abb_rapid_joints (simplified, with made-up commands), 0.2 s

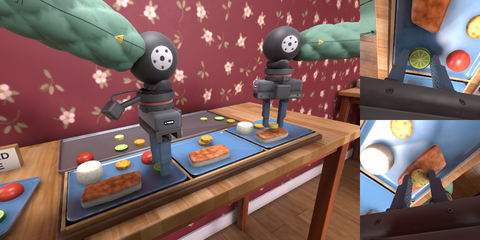R joints 128 75 -118 136 -78 89 -87, 515 -350 929, 0 0 -100, -57 -83 0, 29. L joints 126 28 -116 130 -70 65 -2, 520 2 909, 0 0 -100, 100 -5 0, 37. Torso joints 495. Camera 194 133 1115, 83 -46 -31, -50 -87 -5
T_ROB_R: MoveAbsJ [128.2,74.6,-118.2,136.0,-77.6,89.3,-86.7], v10, fine, tool0;
T_ROB_R: g_MoveTo 29.0;
T_ROB_L: MoveAbsJ [125.6,27.6,-116.2,130.1,-69.9,65.1,-2.0], v10, fine, tool0;
T_ROB_L: g_MoveTo 37.5;
Set_torso [495.0];

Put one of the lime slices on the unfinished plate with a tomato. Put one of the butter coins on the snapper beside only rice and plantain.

T_ROB_R: MoveAbsJ [127.3,75.0,-118.9,136.5,-78.9,88.4,-86.6], v80, fine, tool0;
T_ROB_R: g_MoveTo 36.0;
T_ROB_L: MoveAbsJ [124.9,27.2,-116.9,130.3,-71.2,64.4,-1.3], v60, fine, tool0;
T_ROB_L: g_MoveTo 52.5;
